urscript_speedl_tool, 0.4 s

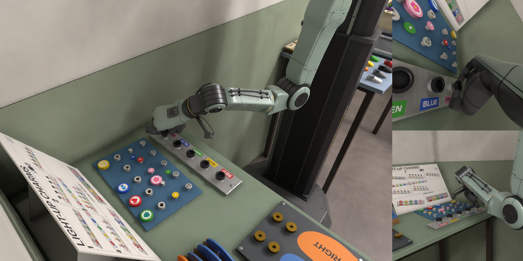R -103 684 789, -18 86 48, -98 -10 -20, 13, tips 22 34 128, 23 78 130, 8 53 80, -13 49 72. Camera 1535, 1 65 76, 100 -1 0

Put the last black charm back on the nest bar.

speedl(in_tool([0.010, -0.003, 0.025, 0.05, -0.02, -0.04]), a=5)
rq_move(229)
set_thumb([0.001, -0.003, 0.002])
set_index([-0.001, 0.008, 0.003])
set_middle([0.000, 0.000, 0.000])
set_ring([0.000, 0.001, -0.003])
